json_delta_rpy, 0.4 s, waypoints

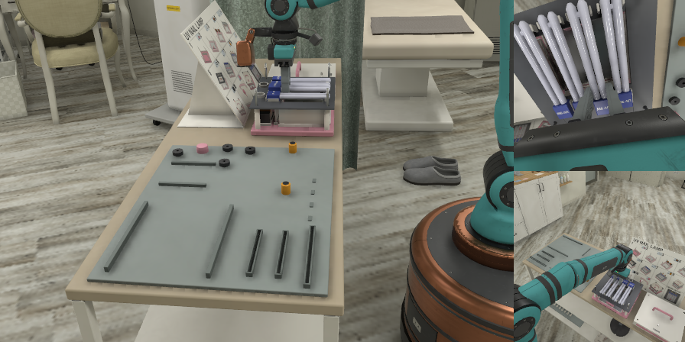R 648 162 107, 0 0 -100, -41 91 0, 24. Camera -35 1363 610, 48 -73 -48, -85 -53 -5

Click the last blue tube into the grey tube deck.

{"arm": {"position": {"x": -1.0, "y": -0.6, "z": 8.4}, "rotation": {"roll": 0.3, "pitch": 0.4, "yaw": 0.0}, "grip": 0.00}}
